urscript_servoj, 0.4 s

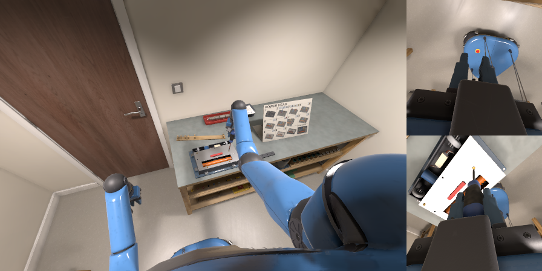R joints 15 40 62 0 -103 21, 639 -366 1063, -1 0 -100, -59 -81 0, 30. L joints 3 -2 114 0 -112 -3, 415 234 1005, 0 0 -100, 0 -100 0, 22. Torso joints 844. Base. Head -16 49. Camera 106 -22 1766, 63 -18 -76, -28 -96 0
servoj([0.2617, 0.7009, 1.0891, -0.0023, -1.7955, 0.3628]) # right
rq_move(174) # right
servoj([0.0560, -0.0310, 1.9850, -0.0010, -1.9507, -0.0580]) # left
rq_move(196) # left
set_torso([0.844])
set_base([0.000, 0.000, 0.0000])
set_head([-0.2786, 0.8563])

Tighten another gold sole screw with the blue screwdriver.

servoj([0.2585, 0.7016, 1.0895, -0.0064, -1.7943, -0.5602]) # right
rq_move(255) # right
set_base([0.000, 0.000, 0.0001])
